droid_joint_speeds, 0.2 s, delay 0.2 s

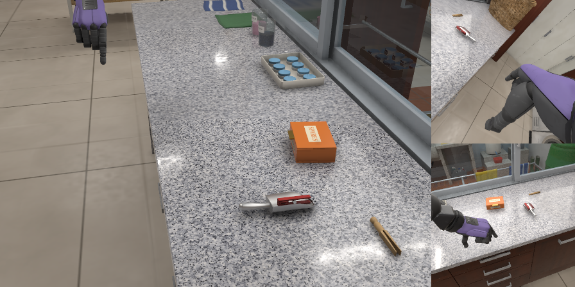R joints 62 48 49 -71 -56 11, 447 -464 1164, 0 0 -100, 100 0 0, 65, tips 15 -10 122, 16 103 119, 6 37 87, -9 32 82, -19 33 73. Torso joints 551. Base. Camera 1570 -402 1564, -84 16 -52, 20 98 -2

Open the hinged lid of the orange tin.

[0.00, 0.00, 0.00, 0.00, 0.00, 0.00, 0.30, 0.000, 0.000, 0.000, 0.000, 0.000, 0.000, 0.000, 0.000, 0.000, 0.000, 0.002, -0.002, 0.000, 0.000, 0.000, 0.000, 0.172, 0.000, 0.00]
